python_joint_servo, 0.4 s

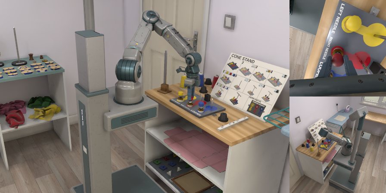R joints -43 55 -76 132 71 58 164, 411 -103 828, 1 0 -100, 90 44 1, 29. Torso joints 466. Base. Camera -706 -1329 1524, 50 77 -39, 84 -54 1
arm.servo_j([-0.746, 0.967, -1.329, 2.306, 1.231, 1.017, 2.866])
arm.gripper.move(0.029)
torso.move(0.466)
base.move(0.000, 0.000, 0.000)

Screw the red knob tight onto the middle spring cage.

arm.gripper.move(0.000)
